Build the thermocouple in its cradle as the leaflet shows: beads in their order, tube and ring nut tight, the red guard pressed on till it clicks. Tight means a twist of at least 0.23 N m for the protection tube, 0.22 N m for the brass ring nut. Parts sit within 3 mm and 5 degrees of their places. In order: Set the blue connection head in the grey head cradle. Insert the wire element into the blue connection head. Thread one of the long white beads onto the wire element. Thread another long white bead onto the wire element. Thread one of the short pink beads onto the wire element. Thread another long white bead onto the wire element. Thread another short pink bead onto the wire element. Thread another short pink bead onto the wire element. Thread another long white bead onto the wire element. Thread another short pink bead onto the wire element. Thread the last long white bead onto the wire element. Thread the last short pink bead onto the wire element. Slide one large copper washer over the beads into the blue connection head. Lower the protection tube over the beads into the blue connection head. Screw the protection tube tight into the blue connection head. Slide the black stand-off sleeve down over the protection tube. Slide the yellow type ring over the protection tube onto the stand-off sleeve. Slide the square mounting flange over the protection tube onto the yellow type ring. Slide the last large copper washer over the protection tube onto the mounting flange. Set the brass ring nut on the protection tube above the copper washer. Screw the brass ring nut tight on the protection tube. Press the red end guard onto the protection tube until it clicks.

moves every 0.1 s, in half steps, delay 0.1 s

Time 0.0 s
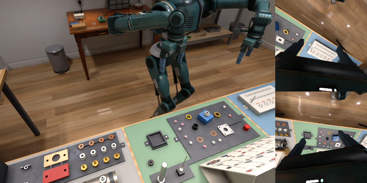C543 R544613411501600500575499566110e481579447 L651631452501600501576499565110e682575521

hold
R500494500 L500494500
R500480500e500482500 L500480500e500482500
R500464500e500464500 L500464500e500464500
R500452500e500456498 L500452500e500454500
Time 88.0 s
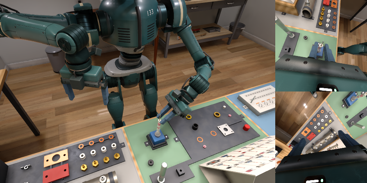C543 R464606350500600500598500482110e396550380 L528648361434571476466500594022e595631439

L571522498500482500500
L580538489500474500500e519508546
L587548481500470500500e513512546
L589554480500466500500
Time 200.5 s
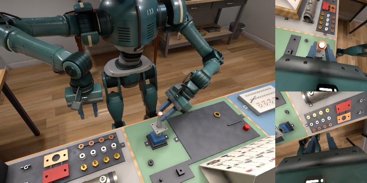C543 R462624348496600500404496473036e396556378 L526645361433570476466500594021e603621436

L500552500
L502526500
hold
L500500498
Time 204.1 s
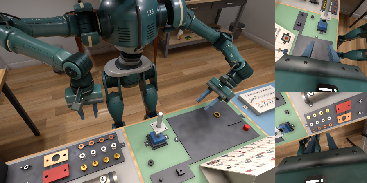C543 R462624348496600500404496473036e396556378 L576644378433571476466500594046e622610465

L504500502
hold
L500500500
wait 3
B497499500
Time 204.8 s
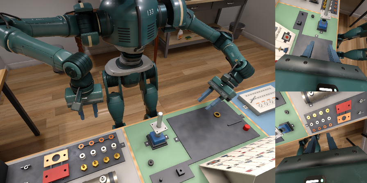C543 R462624348496600500404496473036e396556378 L577644378433571476466499594046e622609466

B490496500
B481493500
B472490500
B464488500
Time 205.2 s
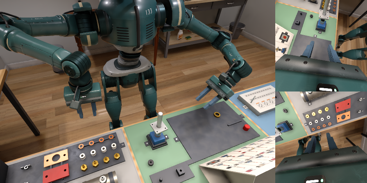C543 R459624351496600500404496473036e394556381 L574644381433571476466499594046e619609469

B458485500
B451482500
B446480500
B441479500
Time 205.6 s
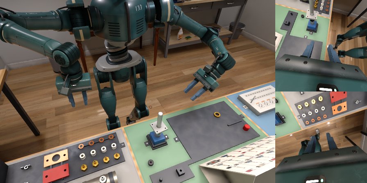C543 R447624366496600500404496473036e382556395 L562644396433571476466499594046e607609484

B438478500
B436477500
B435477500
B435477500
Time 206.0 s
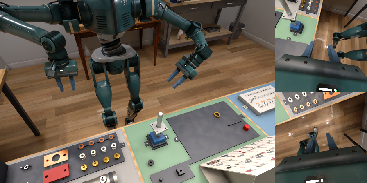C543 R429624388496600500404496473036e363556417 L544644418433571476466499594046e589609506

B436477500
B438478500
B441479500
B445480500
